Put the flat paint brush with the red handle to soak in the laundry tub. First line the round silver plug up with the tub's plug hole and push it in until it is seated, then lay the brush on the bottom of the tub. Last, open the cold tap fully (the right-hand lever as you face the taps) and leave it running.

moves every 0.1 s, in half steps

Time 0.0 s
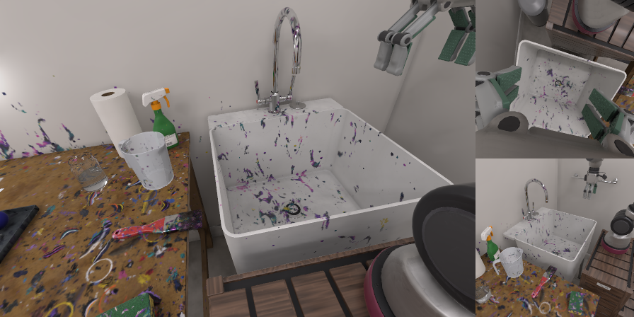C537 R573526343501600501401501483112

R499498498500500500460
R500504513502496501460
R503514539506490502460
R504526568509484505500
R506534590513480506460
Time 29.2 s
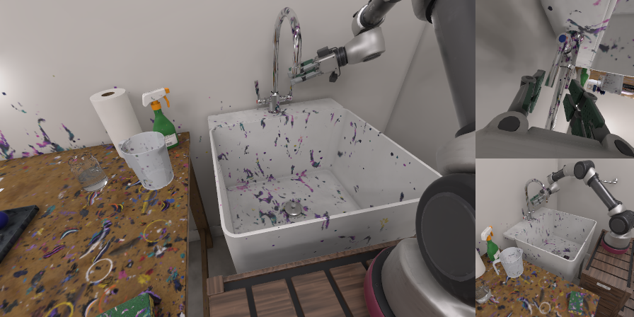C537 R545561457410537524474500403046

R489504461
R501502450
R501508450
R500514452
R500520452
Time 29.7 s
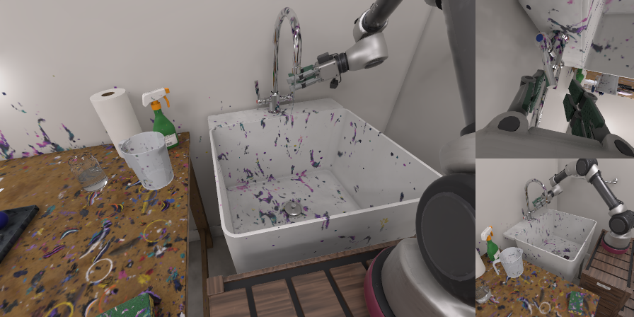C537 R544564447410537525474500404047

R501526456
R499530462
R499532468
R499532475
R499530483
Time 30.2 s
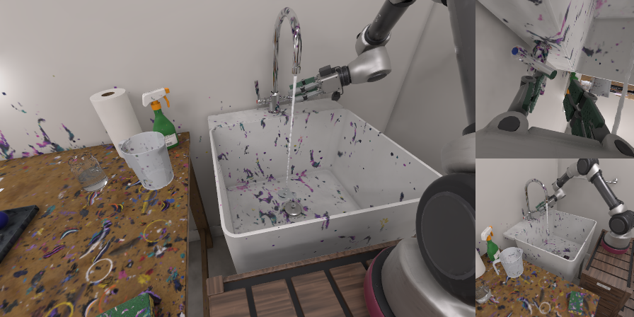C537 R544572438410537524474500403047

R498526487
R498514493
hold
R499508496496502499500
hold
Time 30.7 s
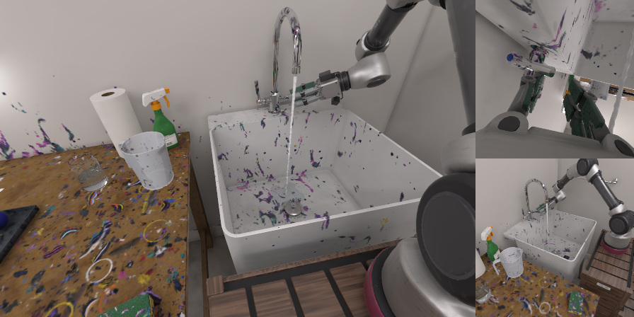C537 R544574437410537525474502403047

hold
R498486493496500501533
R499466489
R520448481
R547442470
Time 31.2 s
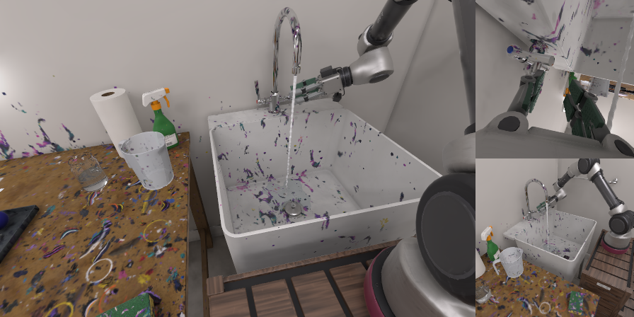C537 R545569436410537525474500404054

R570438461
R577436454
R577436454
R572440457
R557450465
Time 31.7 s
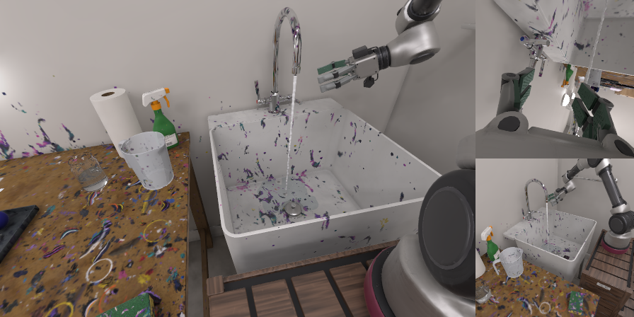C537 R564555425411537525473500404080

R541462475
R521480486
R506490494
hold
hold
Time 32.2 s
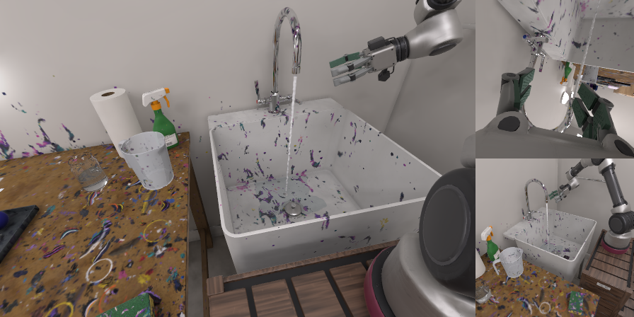C537 R570550421410537524473500404080

hold
hold
hold
hold
hold
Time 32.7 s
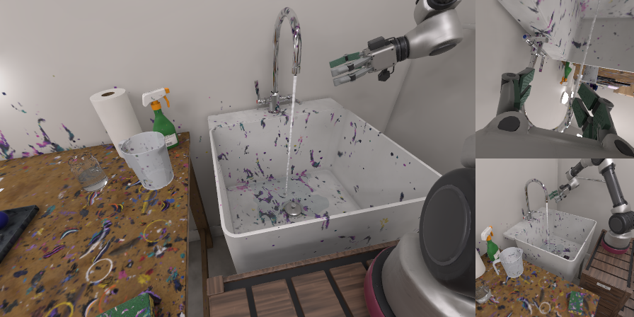C537 R570550421410537524474500404080

hold
hold
hold
hold
hold
